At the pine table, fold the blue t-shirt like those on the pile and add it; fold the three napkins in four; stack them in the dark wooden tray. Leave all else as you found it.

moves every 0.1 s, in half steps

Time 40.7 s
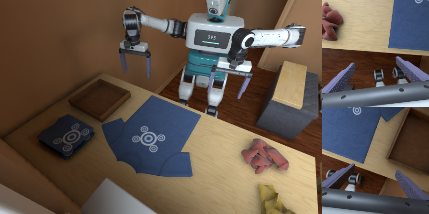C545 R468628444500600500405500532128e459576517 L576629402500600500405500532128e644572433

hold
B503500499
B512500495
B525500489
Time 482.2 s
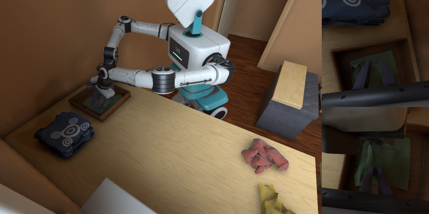C545 R422667437484595474414500551014e444592528 L407663419450586508429454553029e503589375

R500506500
R500504500500500500497
hold
hold
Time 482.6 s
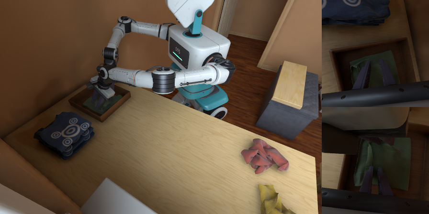C545 R422667436484595473414500551013e444592528 L407663419450586508429454553029e503589375

R499504502500500500496
hold
hold
hold
R503504499502500501510 L505500496
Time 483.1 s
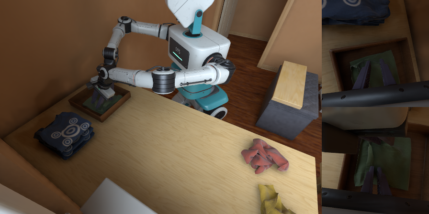C545 R422667436484595473414500551011e444592528 L407663419450586508429454553029e503589375

R505504498502500501518 L511498492
R506504497 L514498491
R509504496501500498527 L514500491
R509504496 L514500491
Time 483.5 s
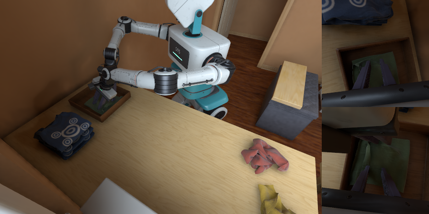C545 R424667436484595473414500551037e444592527 L410663417450586508429454553029e505588372

R509504496500500500508 L514500491
R510504494 L514500491
R510504494500498500508 L514500491
R509504496 L514500491
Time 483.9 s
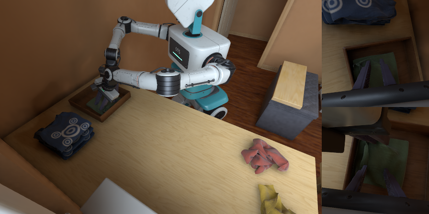C545 R425667435484595473414500550053e443592527 L413663415450586508429454553029e507587369

R511504497501500498505 L514500491
R509504496 L513500493
R506504497 L508500493
R505504498 L505500496
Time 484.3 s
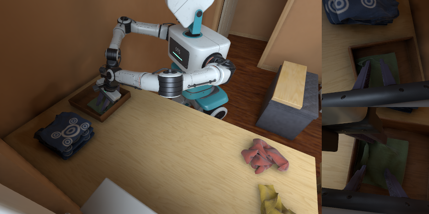C545 R427667434485595473414500551057e443592526 L416663414450586508429454553029e509586366

hold
hold
hold
R497504501 L496500503
R493504505 L491500504
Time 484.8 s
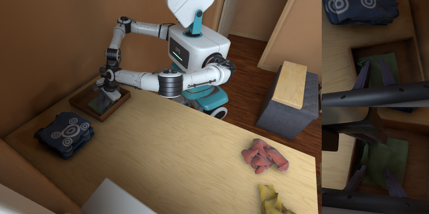C545 R427667434485595473414501551058e443592526 L415663414450586508429454553029e509586366

R486504509 L486502509
R480504512 L482502513
R478504516 L479500514
R478504516 L479500514
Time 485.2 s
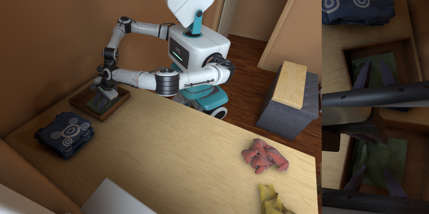C545 R423667436485595473414501551058e443592528 L411663417450586508429454553029e506588370

R476504515 L479500514
R476504515 L478502511
R481504515 L481502510
R484504512 L486500509
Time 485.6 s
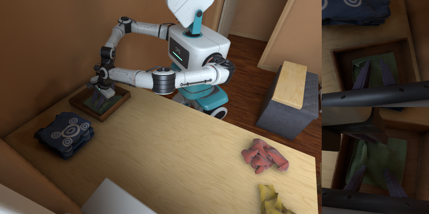C545 R419667439485595473414501550058e444593530 L407663419451587508429454553029e503589374

R488504510 L490500506
R492504507 L491500504
hold
hold
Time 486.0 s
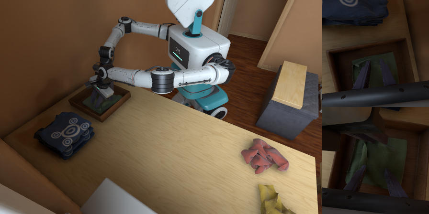C545 R417667440485595473414501551058e444593531 L405663420450586508429454553029e502590376

hold
R499500502 L501494498
R499494502 L501488498
R499486502 L501480498
R501480503499500502497 L503474495
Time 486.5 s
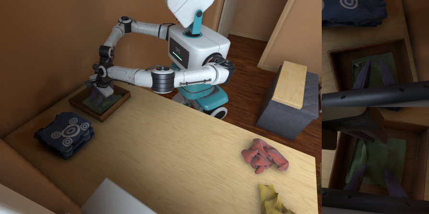C545 R417666440485595473414500551058e444593531 L406660420450586508429454553029e502589376

R501480503500500500500 L506472492
R502482501499498497492e502486501 L506472492
R503484499 L509472491
R503486499497500496488 L514474491
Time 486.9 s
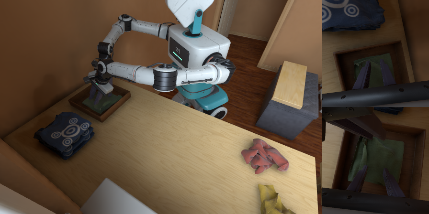C545 R417662440486595472413501550049e444590532 L407655418450586508429454553029e504585374

R504488500497498496500 L516478488
R504490500497498496497 L514480487
R504494497497500496500 L513484489
R503496499497500496500 L513486489
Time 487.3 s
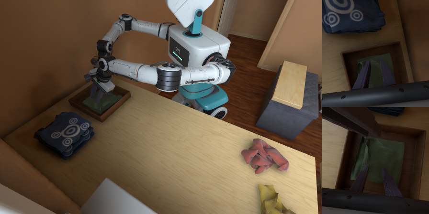C545 R418659440489595471413505549041e444590533 L411649415450586508429454553029e507582370

R503498499499498497500 L511490492
L507494495
hold
hold
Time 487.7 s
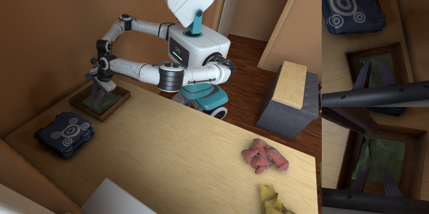C545 R418659440490595470413506549041e444590533 L412648414450586508429454553029e509581368

hold
R497504496500500500494
R495506493500500500482
R491512491501502503500
R490518488501502503477
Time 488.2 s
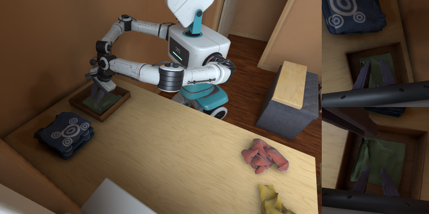C545 R417661439489595470413506549024e444591531 L412648414450586508429454553029e509581368

R491522486
R494524490502500501500
R495520493
R496516495
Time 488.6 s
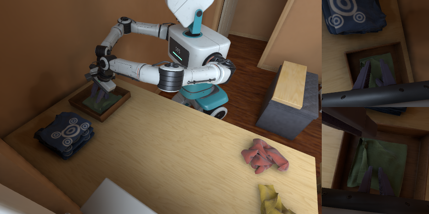C545 R416665436489595471413504549018e443593528 L412648414450586508429454553029e509581369

R499514497
R499510497
R500504500499500502497
hold
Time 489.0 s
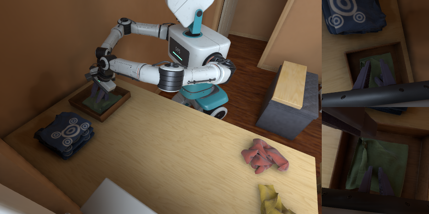C545 R416667436488595471413504549018e443594527 L412648414450586508429454553029e509581369

hold
hold
R500502500501500498500
hold
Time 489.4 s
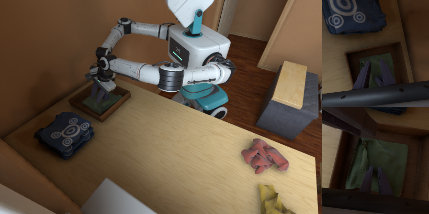C545 R415667436488595471413504549016e443594527 L412648414450586508429454553029e509581369

hold
R500502500500500500503
hold
R500502500500500500511
R502504501
R503504499500500500516
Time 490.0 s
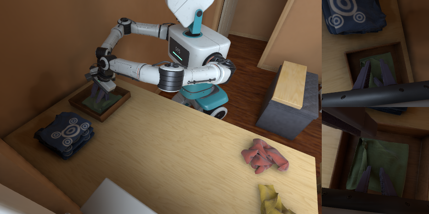C545 R416667436488595471413504549026e443594527 L412648414450586508429454553029e509581368

R504504497
R506504497500500500510
R509504496
R509506496501500498510
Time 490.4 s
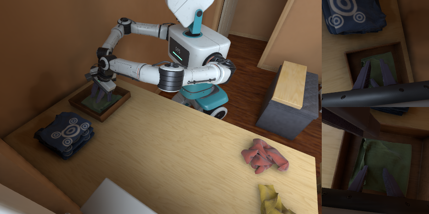C545 R417667435487595471413503549047e443594527 L412648414450586508429454553029e509581369

R512506495
R509506496501500498510
R512506495
R512506495498500499510
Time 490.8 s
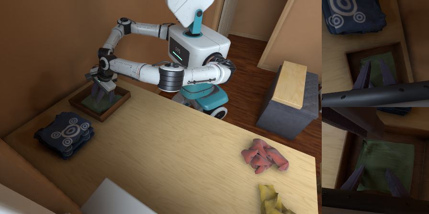C545 R419667434487595472413503550067e443593526 L412648414450586508429454553029e509581369

R513506493
R510508494501500498505
R513508493
R512508495499500497500
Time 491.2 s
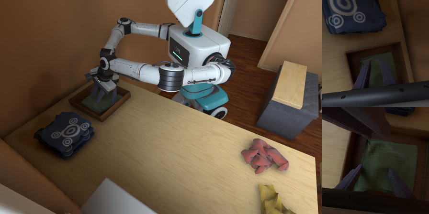C545 R421667432487595472413503550082e443593525 L412648414450586508429454553029e509581369

R511508497
R509508496
hold
hold
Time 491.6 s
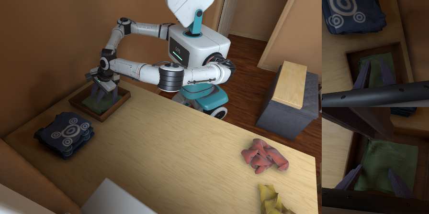C545 R422667432487595471413503550082e443593525 L412648414450586508429454553029e509581369

R504508500
hold
R504504500 L501498498
R504492502 L505488491499502497500
R502474501499500497497 L513476480496506495506
R502444501498500499500 L526464460493510492500e524476481
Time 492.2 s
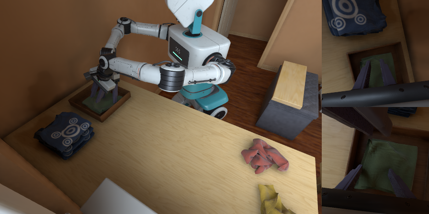C545 R423665432488595471413504549082e443592525 L414645412452587508429456555029e510580367

R507424499497500501494 L540456442492514489510
R514422494496498503500 L549460433490518490500
R522430489496498503496e509460500 L553470431490518490504
R528440486496498503500e508466498 L554476429491518491500
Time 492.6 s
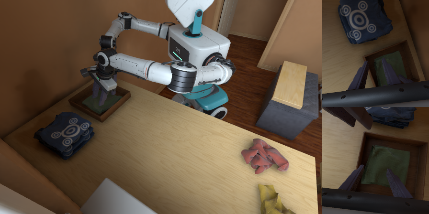C545 R426648431487594469413504549072e445584527 L424637398460591507434466567042e518576360

R532448483496498503495e507472495 L555480427490518490504
R536456479495498504500e506478494 L555484427487518491500
R539462478494498506496e506480494 L555486427486520492503
R543464475493498505500e506480492 L556488425486522492500
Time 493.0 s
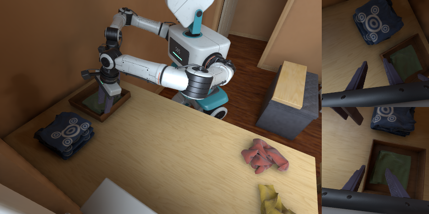C545 R433639427484593466412503547063e446579525 L435633384465594504441475577049e529575351

R547466471494496503496e507478488 L556488425486522492504
R554470467494496503500 L555490423486520492500
R560474464493498505495 L555490423486520492503
R564476461494496506500 L554492424487522491500
